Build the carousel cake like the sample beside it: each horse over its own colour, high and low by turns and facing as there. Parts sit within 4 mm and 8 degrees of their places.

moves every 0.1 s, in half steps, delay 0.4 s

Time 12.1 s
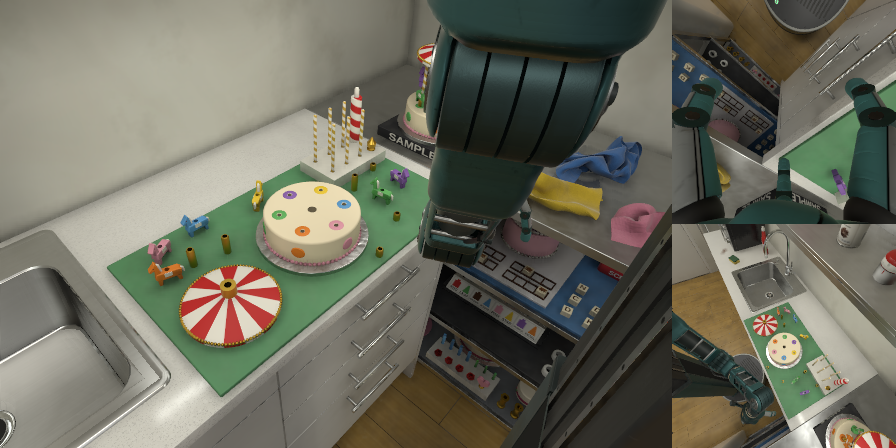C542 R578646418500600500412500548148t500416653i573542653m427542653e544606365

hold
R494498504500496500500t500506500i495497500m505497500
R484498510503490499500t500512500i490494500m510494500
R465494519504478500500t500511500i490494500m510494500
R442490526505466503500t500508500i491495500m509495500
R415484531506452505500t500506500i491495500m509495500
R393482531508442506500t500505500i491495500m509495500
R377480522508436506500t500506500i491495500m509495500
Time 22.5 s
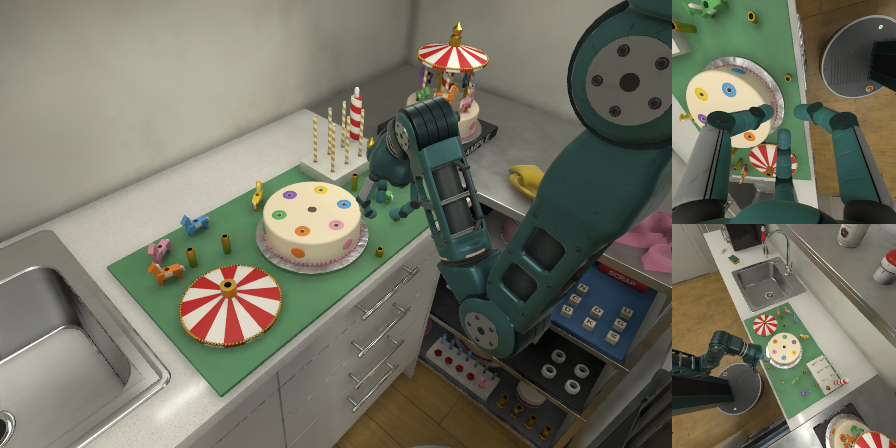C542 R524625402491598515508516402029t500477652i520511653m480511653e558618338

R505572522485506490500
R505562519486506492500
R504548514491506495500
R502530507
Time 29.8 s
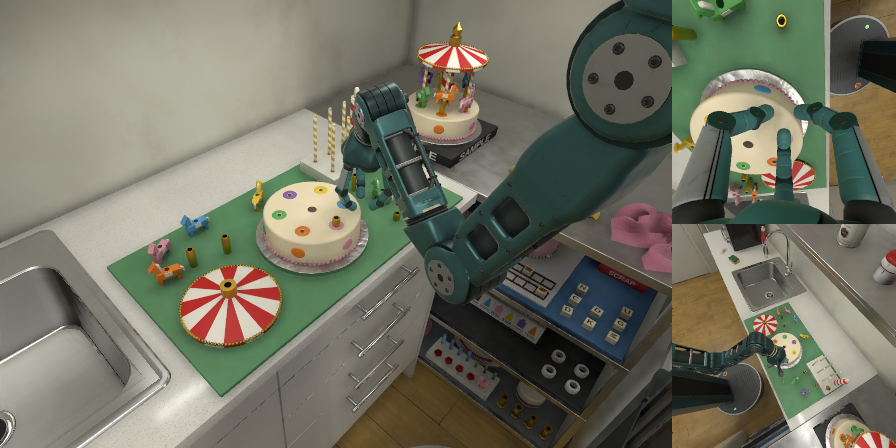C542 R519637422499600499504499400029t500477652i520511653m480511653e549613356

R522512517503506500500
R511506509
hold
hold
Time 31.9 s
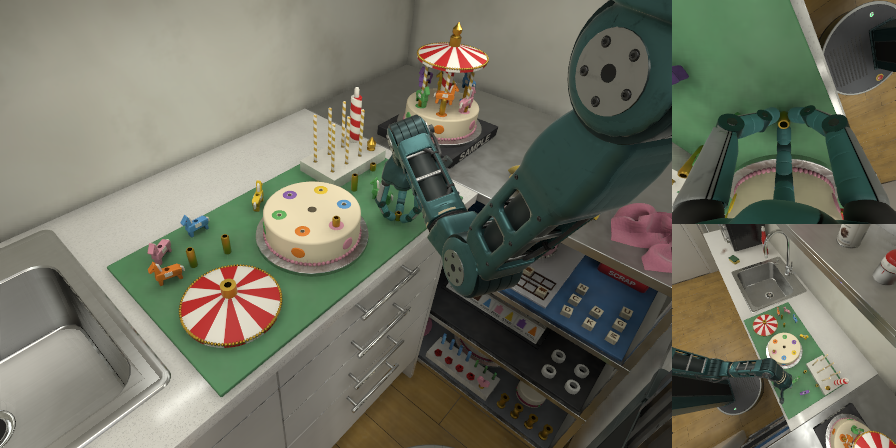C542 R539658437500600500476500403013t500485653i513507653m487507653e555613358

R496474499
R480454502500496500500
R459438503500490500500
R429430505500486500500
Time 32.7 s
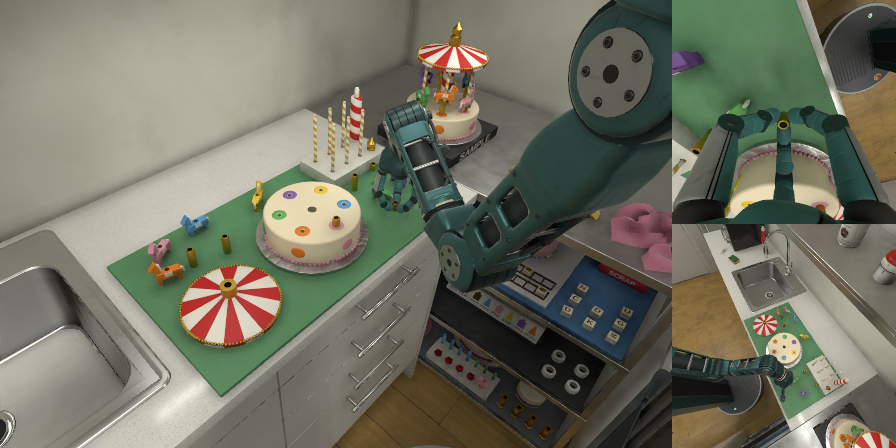C542 R535649437500600500479500402011t500486652i512507652m488507652e553612360

R397470505499482502500
R421494504499488502500
R446514504
R473524502502498501500
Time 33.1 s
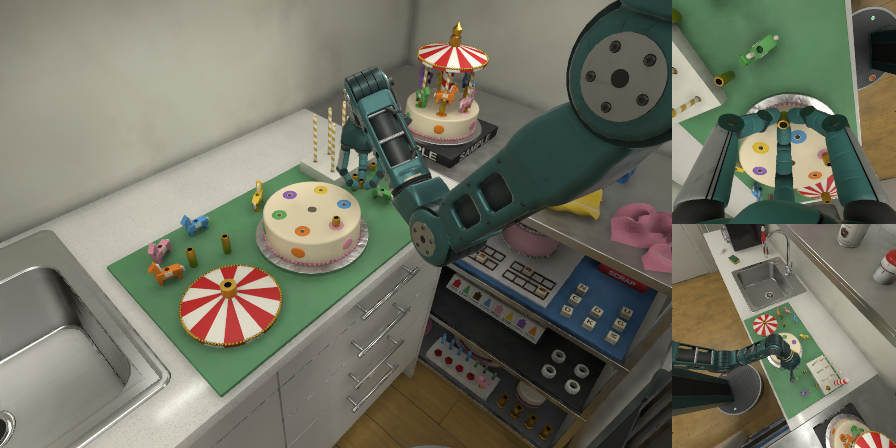C542 R514636438501600500492500400011t500486652i512507652m488507652e542607369

R489520501
R500516500
R502512501
R503508500
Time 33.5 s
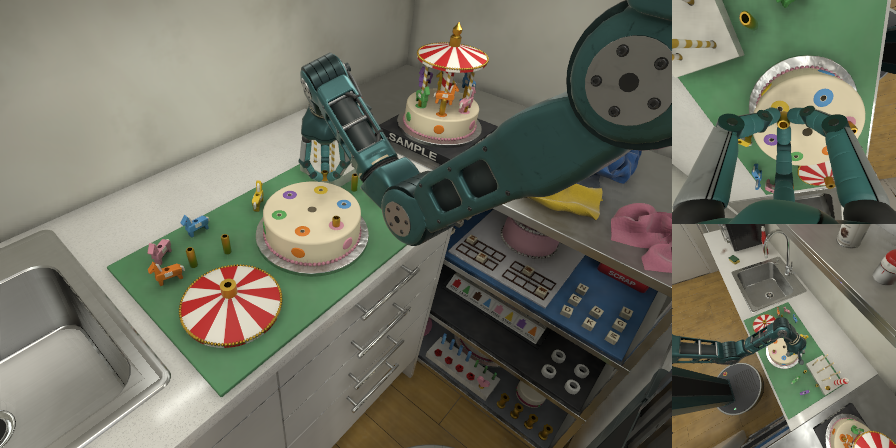C542 R498633439501600500501500400011t500486652i512507652m488507652e533601372

R500504500
hold
hold
R500500500
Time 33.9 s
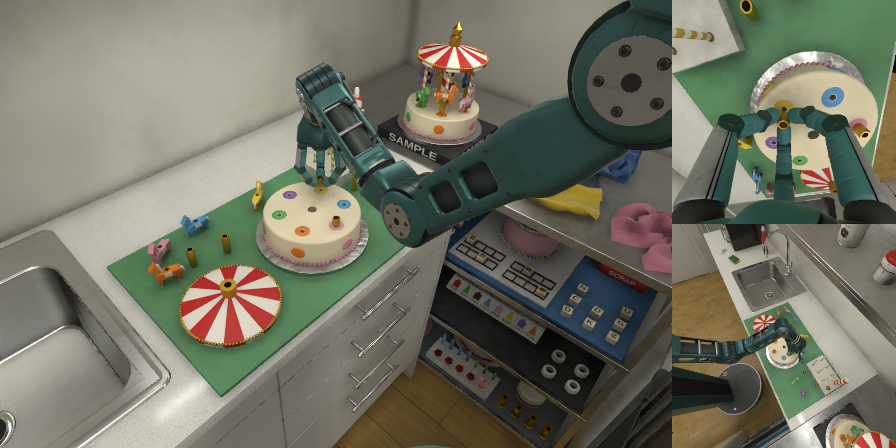C542 R496637439500600500502500400011t500486652i512507652m488507652e533602372

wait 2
R502504501500500503500
R503506500501500506500
R503510500501500506500
R501510498
R500510500
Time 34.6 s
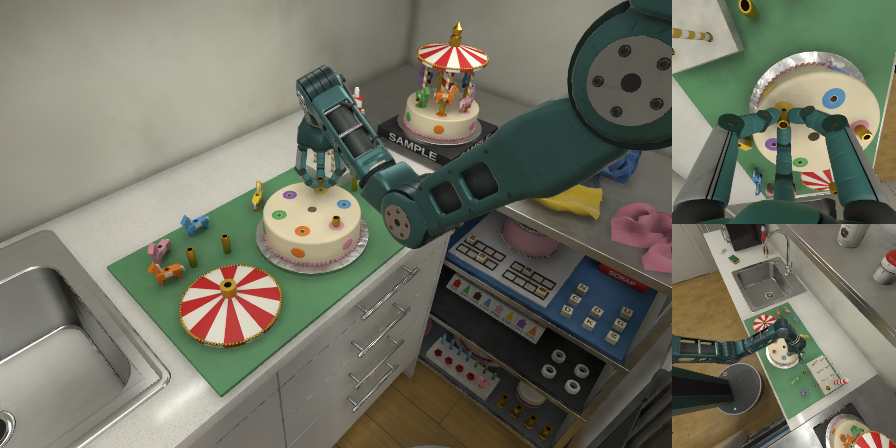C542 R496638439500600500502500400011t500486652i512507652m488507652e533602371

R500506500
hold
hold
hold
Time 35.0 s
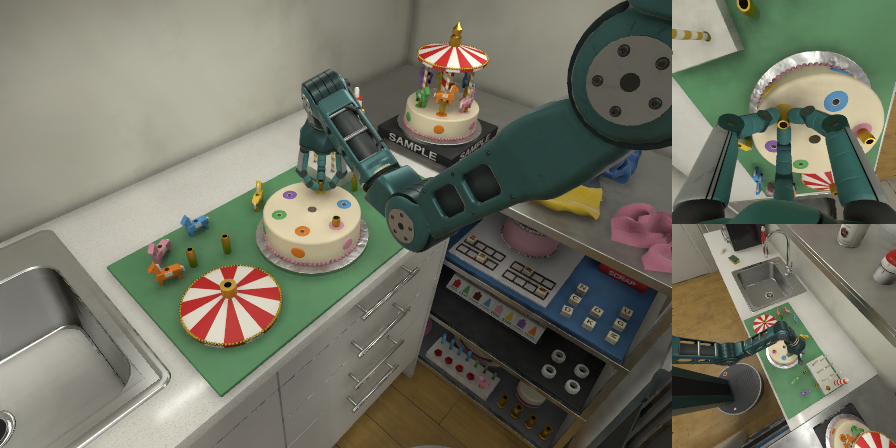C542 R496640439497600501502501400011t500486652i512507652m488507652e535603370

Rt500502499i498499499m503498498
Rt500501500i499500500m501500500
Rt500499500i501500500m499500500
Rt500498500i501501500m499501500
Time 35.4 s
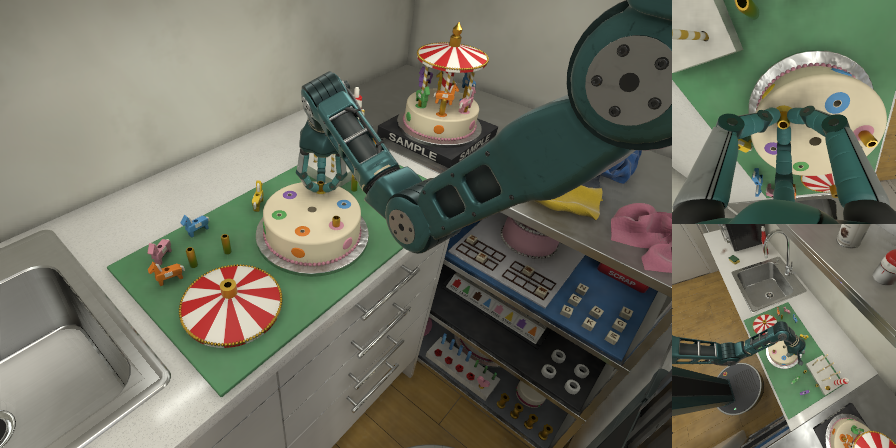C542 R496641439497600501502501400011t500486652i512507652m488507652e535603370

Rt500498500i502501500m498501500
hold
hold
Rt500499500
R500494500t500496500i503502500m497502500
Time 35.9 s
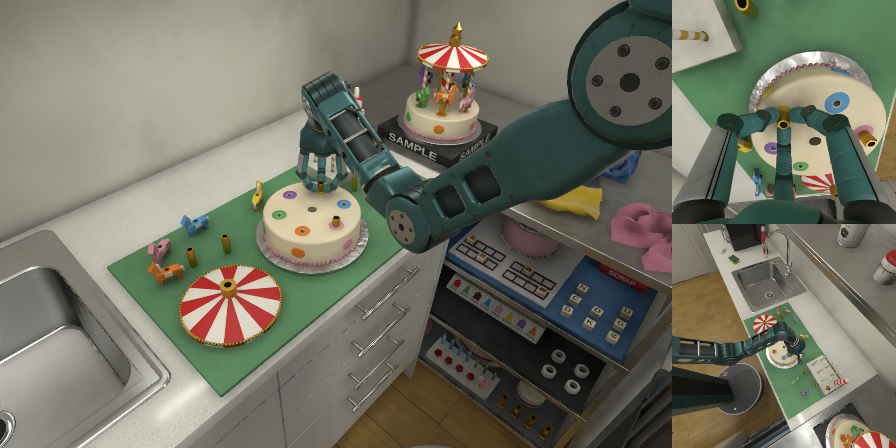C542 R496640439497600501502501400014t500485653i513507652m487508653e535603370

R500484500
R505474507500502500500t500496500i504502500m496502500
R514472518500508500500t500496500i504502500m496502500
R530478539498520499500
R549490561498538499500
R560504575498550496500
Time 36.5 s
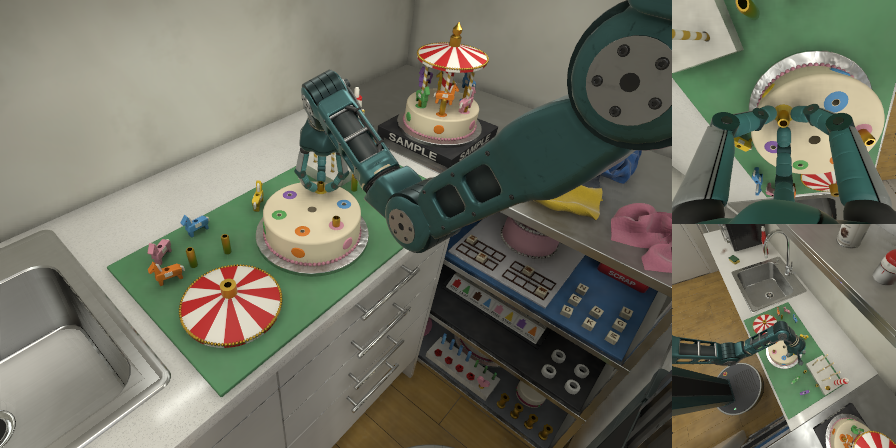C542 R496639439497600501502501400022t500480653i516509652m483510653e535603371

R567512583498554496500
R559518574500548497500
R546526554501536498500
R526526531501522498500
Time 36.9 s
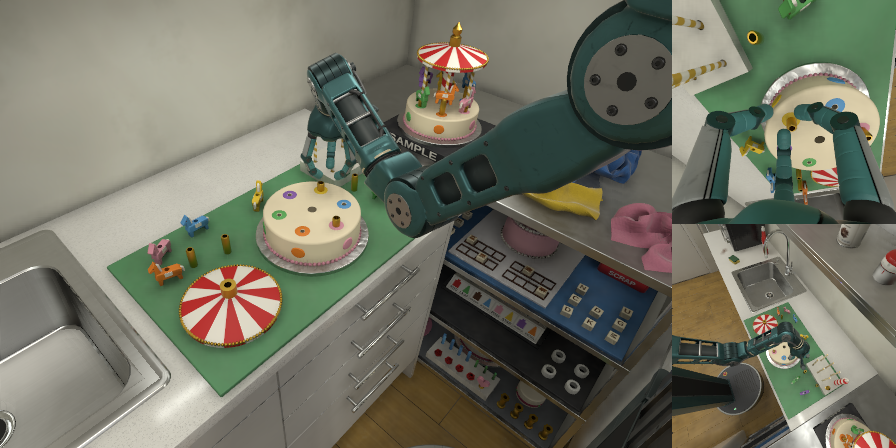C542 R502635446498600500488500401030t500476653i520511652m480512653e534599376

R512520514501510498500
R503512505
hold
hold
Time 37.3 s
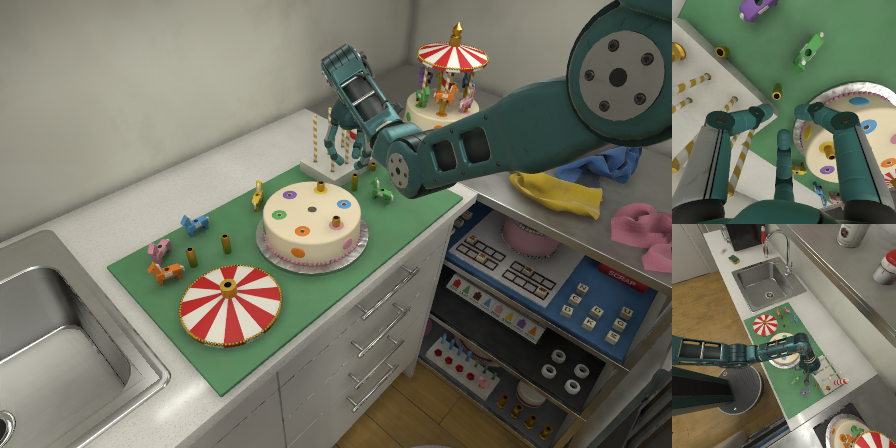C542 R513639461499600499456499410031t500476653i520512652m480512653e535591387

hold
R501508498
R503516500
R503530500
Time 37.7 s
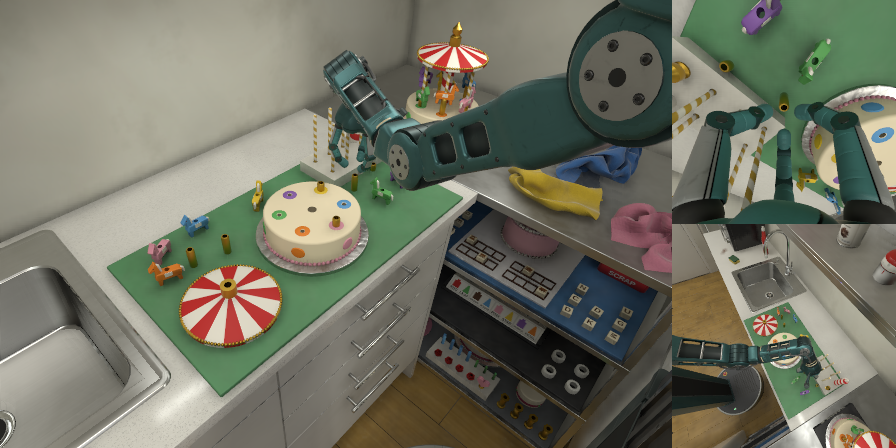C542 R515642463500600500452500412031t500476653i520512652m480512653e535590389

R502540501
R502544501
R502536501t500503500i498499500m503498500
R500524500t500505500i496498500m505497500
R500514500t500505500
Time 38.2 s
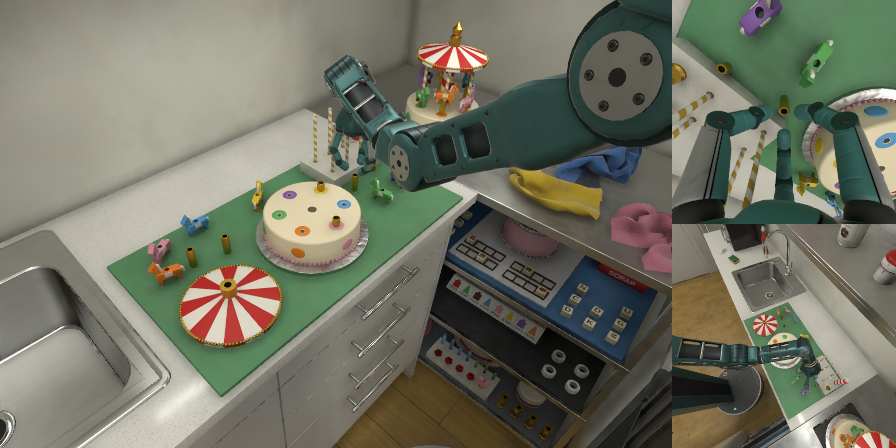C542 R515645463500600500452500412031t500476653i520512652m480512653e536590388

Rt500505500i496498500m505497500
Rt500505500i496498500m505497500
Rt500505500i496498500m505497500
Rt500505500i496498500m505497500
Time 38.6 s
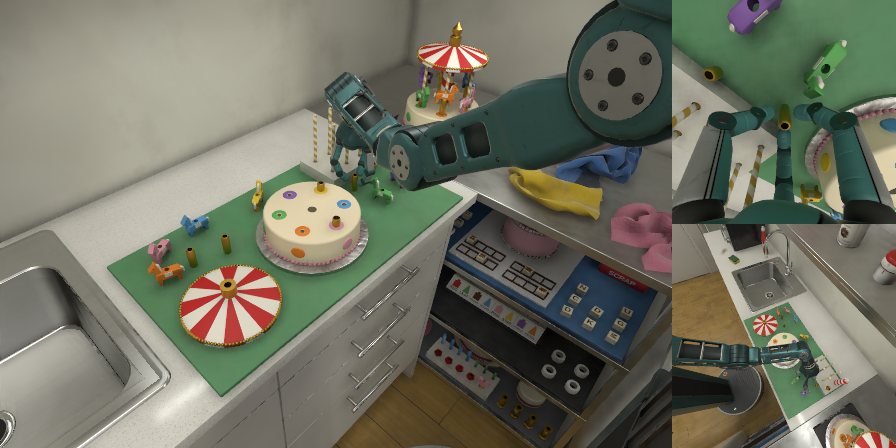C542 R516652463500600500452500412026t500479653i519511652m482510653e536590389

Ri496498500
Rt500503498i496498498m505497497
Rt500506496i493496495m508495494
R500492500
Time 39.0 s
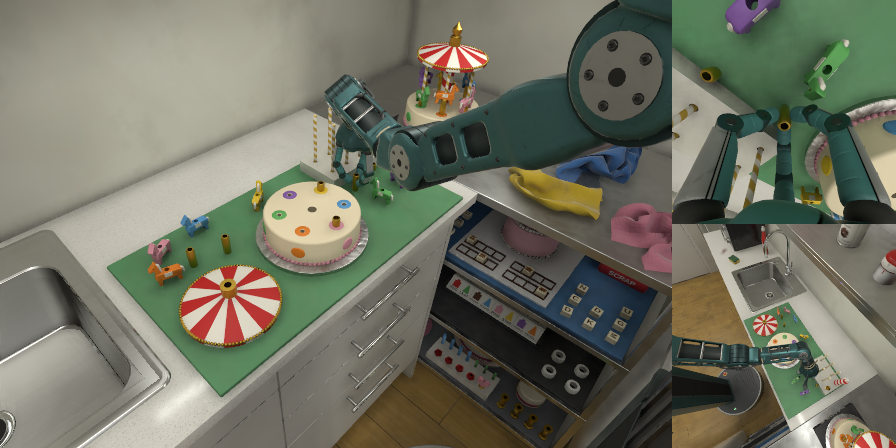C542 R516653463500600500452500412014t500485653i514508652m487507653e536590389

R500478497m507496496
R497460488t500505498
R494448472i494496497
R488440450
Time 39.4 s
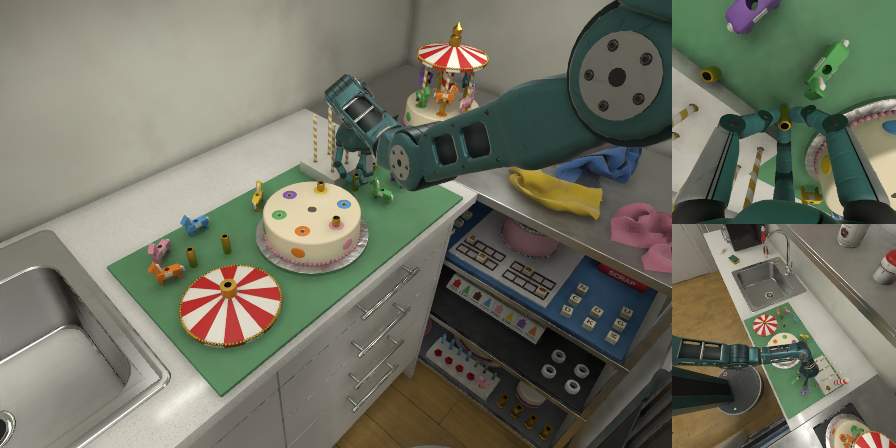C542 R516653463500600500452500412011t500486652i513508652m489506653e536590389

R484440429
R481444408
R479450397
R478458399
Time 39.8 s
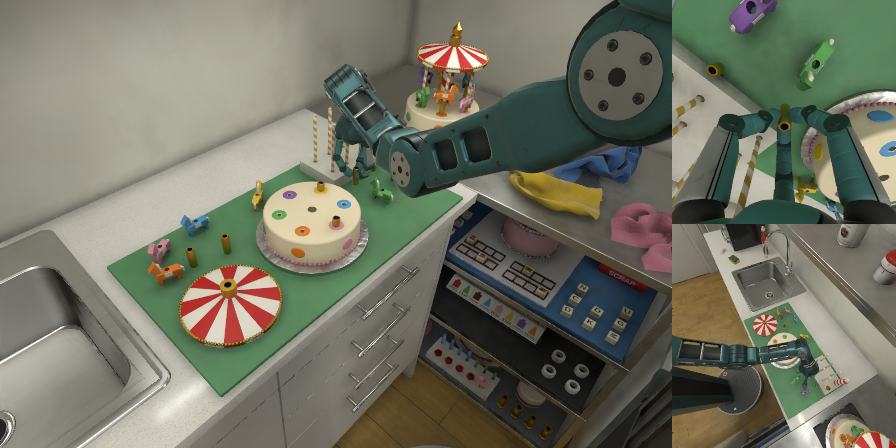C542 R515646461500600500452500412011t500487652i513508652m489506652e536592386

R481468408
R485486429
R488500450
R494508475
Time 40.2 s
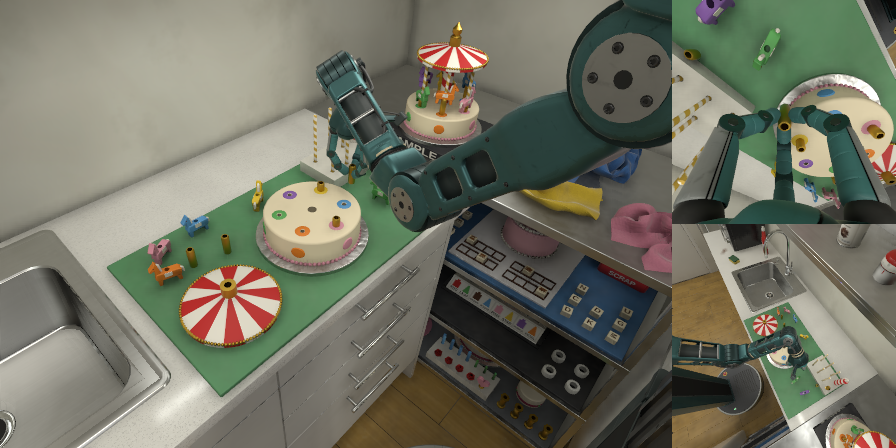C542 R512634444500600501452501412011t500487652i513508652m489506652e536600376

R497512490
R498512499
R499510502
R500506500
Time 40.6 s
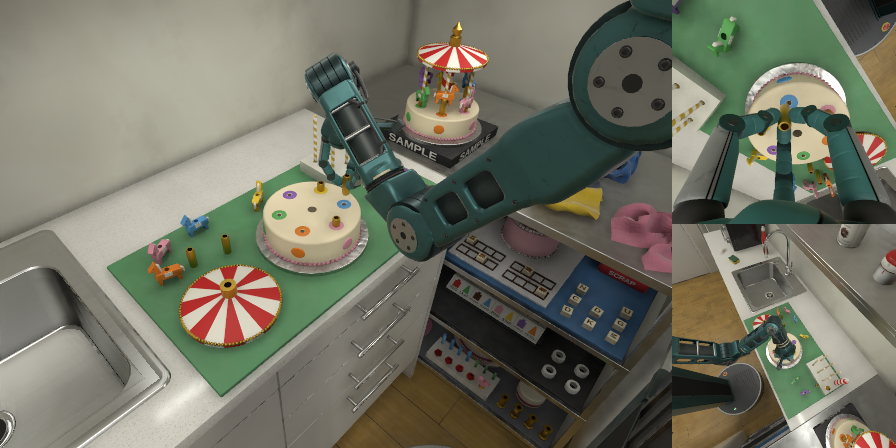C542 R509630430500600501452501412011t500487652i513508652m489506652e535605367

R500504500
hold
hold
hold
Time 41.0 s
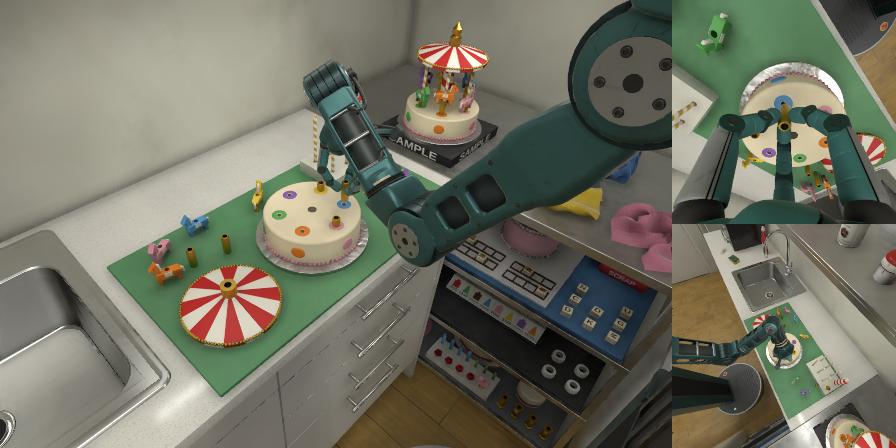C542 R508632428500600500452500412011t500487652i513508652m489506652e536606366

R500504500503500500500
R499508502506502499500
R498512499
R500512500503500500500
R500508500
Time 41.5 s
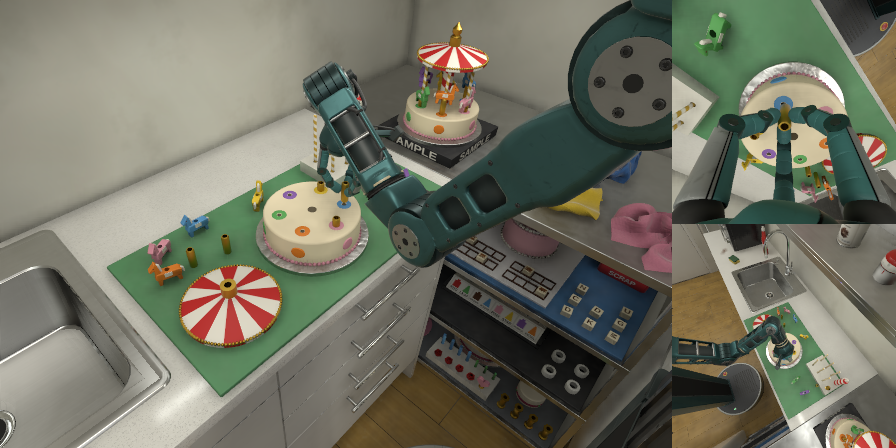C542 R508633428500600500452500412011t500487652i513508652m489506652e536606366

R500504500
hold
hold
hold
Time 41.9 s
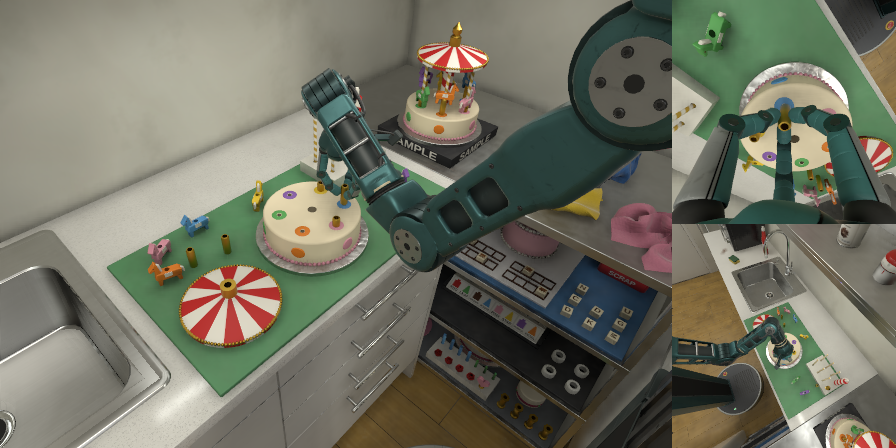C542 R508635428500600502451502413011t500487652i513508652m489506652e536607364

Rt500503499i497498499m503498499
Rt500499500i499500500m501500500
Ri501500500m499500500
Rt500498500i501501500m499501500
Rt500498500i502501500m498501500
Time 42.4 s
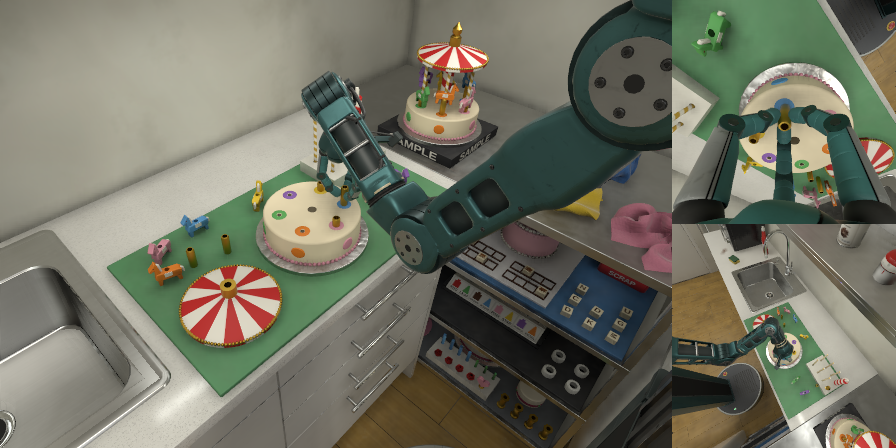C542 R508636428501600503452503412011t500486652i513508652m489506652e536607364

Rt500497500i503501500m498501500
Rt500497500m496502500
hold
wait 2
R500496500t500498500i501501501m498501500
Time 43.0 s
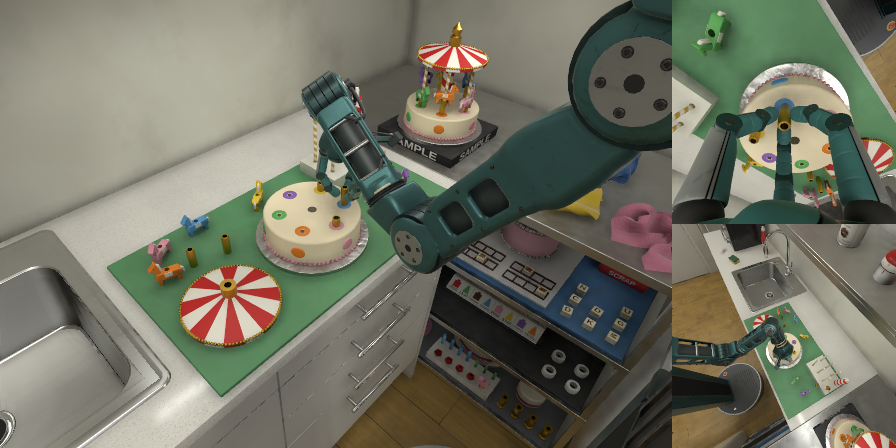C542 R508636428501600503452503412017t500483653i516509652m487508653e537607364

R500486500
R496476499t500496500i503502500m496502500
R490472497
R473478492500496500500
R451490484498490499500t500499500
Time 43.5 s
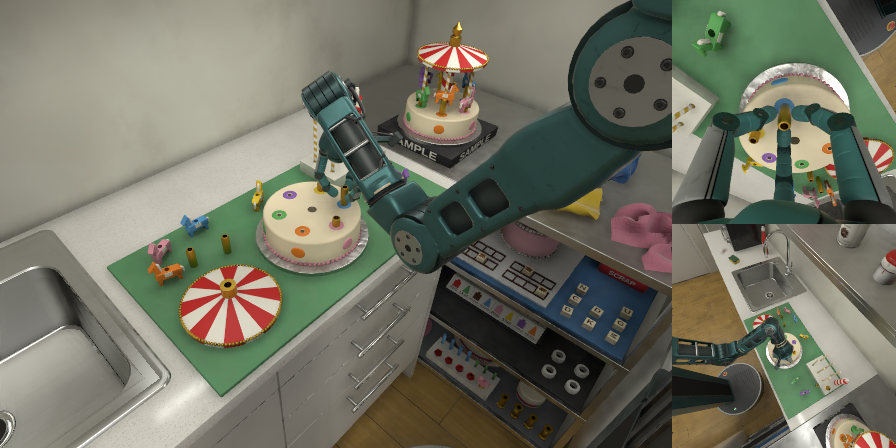C542 R508636428501600503452503412022t500481653i517510652m484510653e536607364

R427502476498484499500
R407512470497476500500
R393520464497470500500
R386524464499466502500
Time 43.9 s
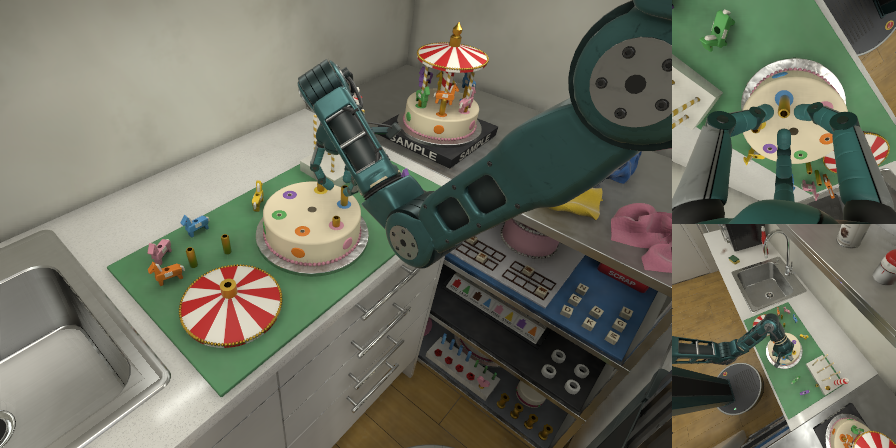C542 R506631427500600503452503412029t500477653i520511652m480512653e534605366

R384526462499466502500
R384526462499466502500
R390526465499468502500
R401524468499470502500
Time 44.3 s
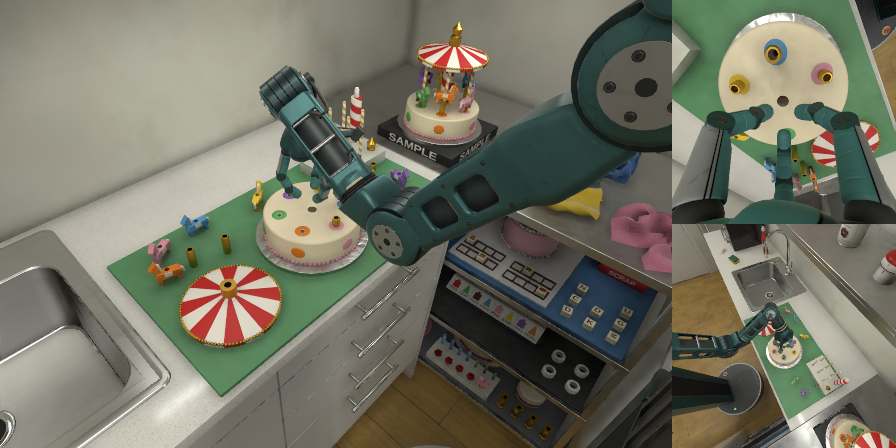C542 R491632422501600502464502407030t500476653i520512652m480512653e526603364

R417520473499478502500
R438514479499486502500
R457510487
R475506493
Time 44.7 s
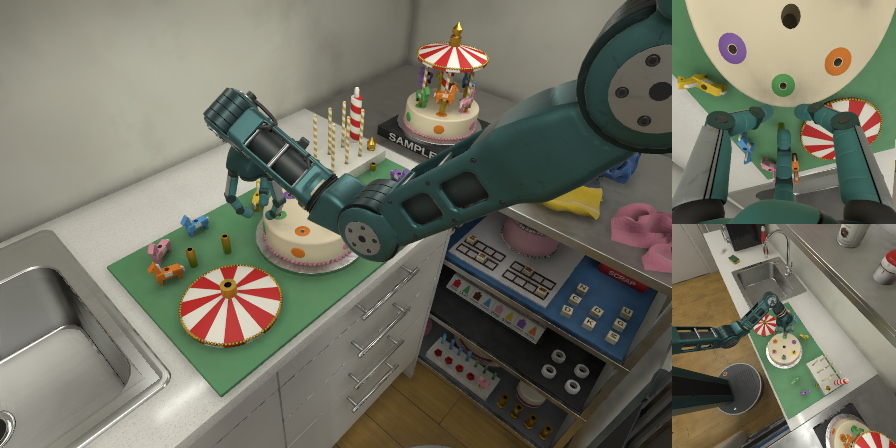C542 R465638413501600501490501400030t500476653i520512652m479512653e516597361

R488502496
hold
hold
hold
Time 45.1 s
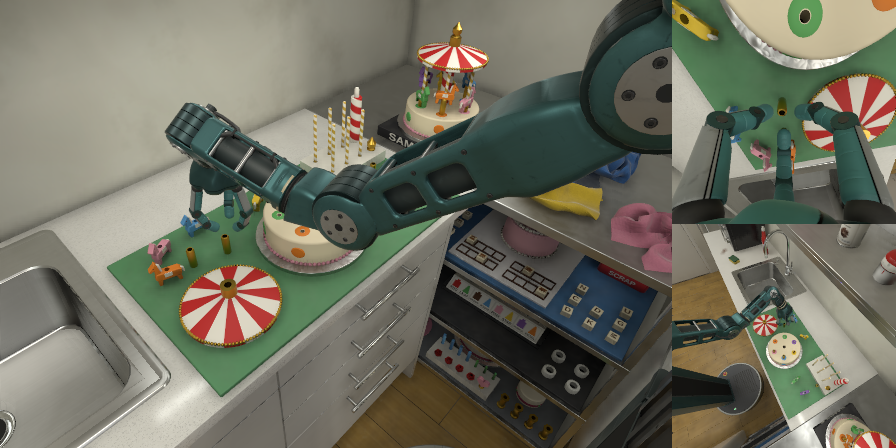C542 R451641409501600500502500400030t500476653i520512652m479512653e509591360

hold
hold
hold
R500500503
hold
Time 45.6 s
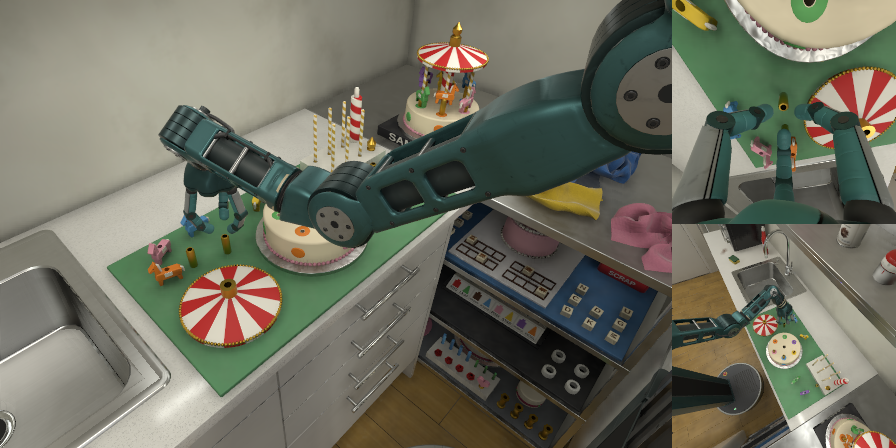C542 R449642408500600500501500400030t500476653i520512652m479512653e508591360

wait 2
R500508500
R502516501
R502532501500498500500
R502542501
R502542501
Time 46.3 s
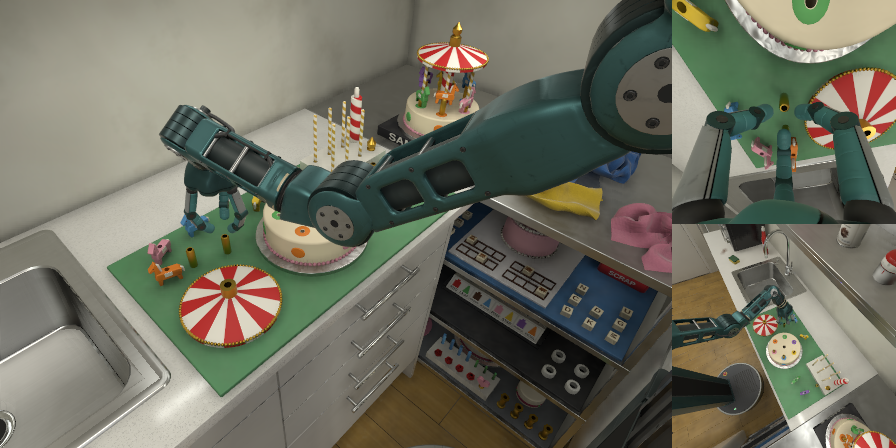C542 R449642409500600500501500400030t500476653i520512652m479512653e508591360

R502534501t500503500i498499500m503498500
R500524500t500506500i496498500m505497500
R500514500i496498500m505497500
Rt500506500i496497500m505497500
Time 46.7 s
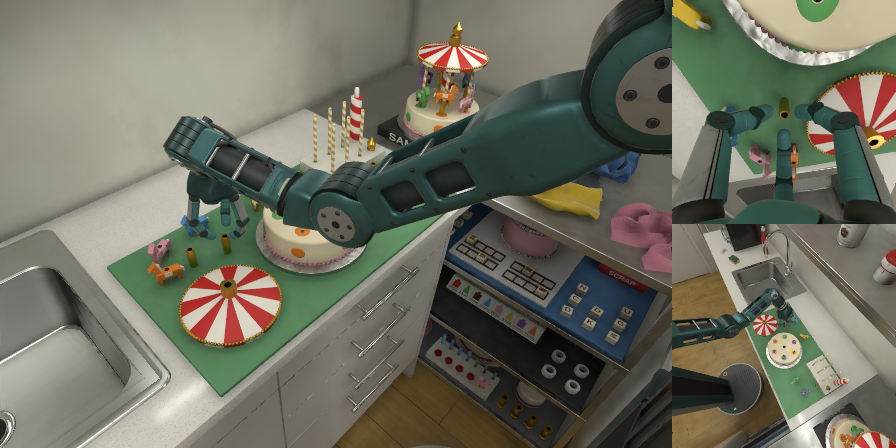C542 R449647409500600500502500400030t500476653i520512652m479512653e508591360

R500502500t500506500i496497500m505497500
Rt500506500i496497500m506497500
Rt500506500i495497500m506497499
Rt500502499i498499499m503498498
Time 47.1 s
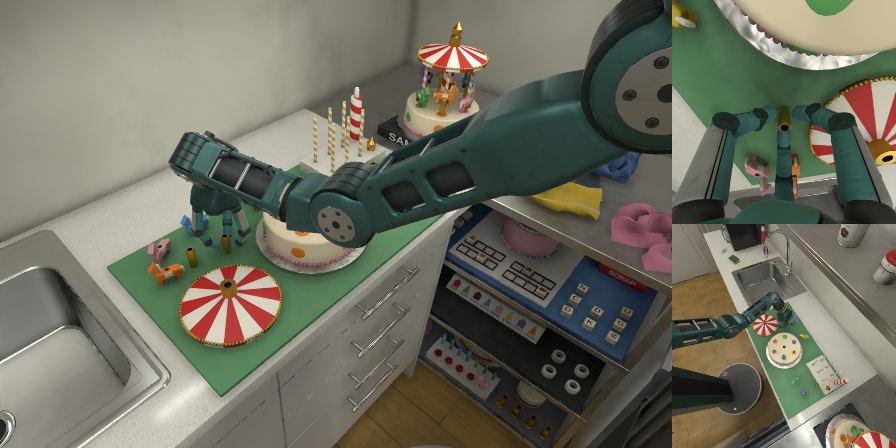C542 R450653409500600500502500400023t500481653i518510652m483510653e508591360

Rt500504497i493496496m507496496
R500498500t500505496i492495495m508495495
R500488500
R502476501500502500500i493496496
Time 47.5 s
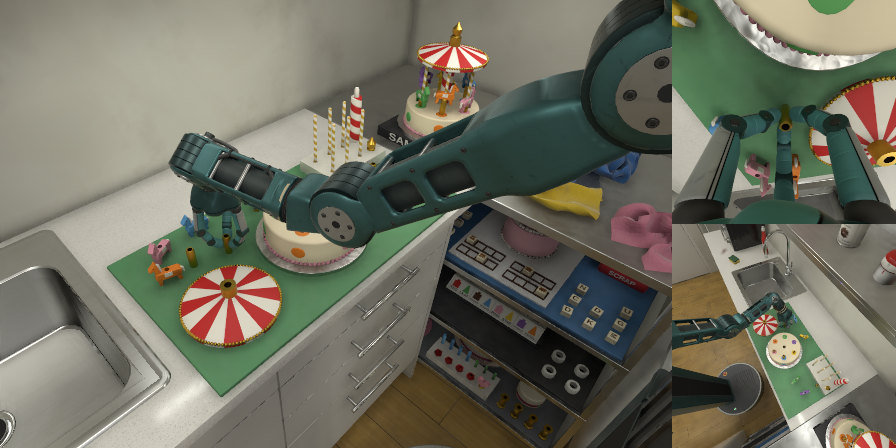C542 R449653409500600500502500400012t500487653i514508653m488507654e508591360

R513458510500508500500t500505498m507496496
R525442523500516500500
R547430540500528500500
R563426555500536500500
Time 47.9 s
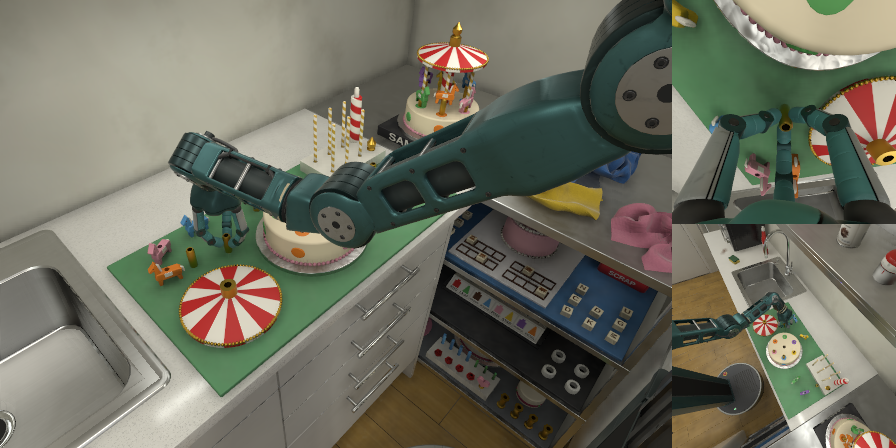C542 R449652409500600500502500400011t500488652i513508652m489507653e508591360

R579432568500542500500
R584440571500542500500
R582452570498540499500
R573468563500534497500
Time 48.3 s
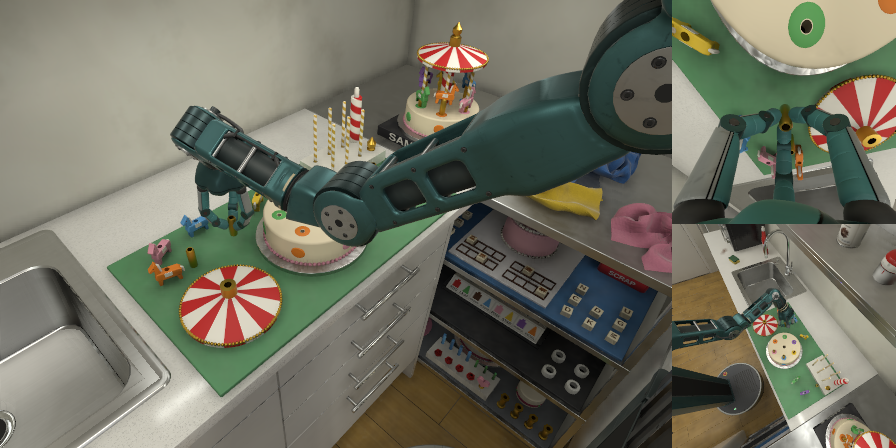C542 R454641413500600500491500400011t500488652i513508652m489506652e510592362

R556496549500524497500
R538518533501514498500
R519524515500506500500
R506520505
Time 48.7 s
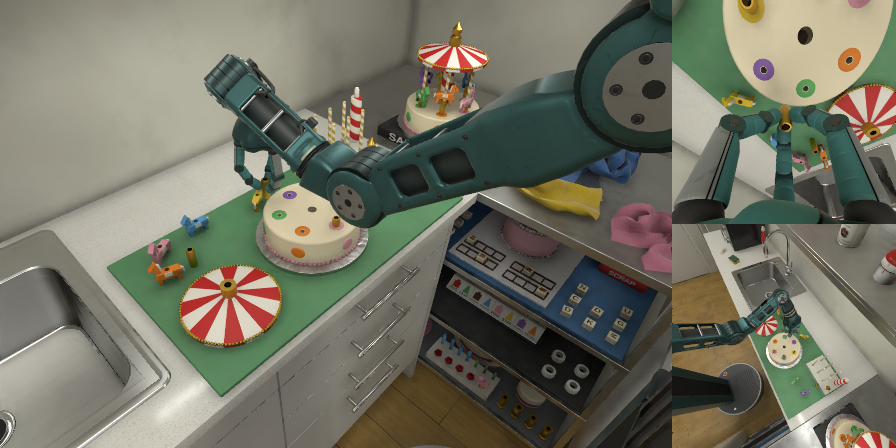C542 R471629427499600500463500407011t500488652i513508652m489506652e514590371

R500514500
R500512500
R500508500
hold
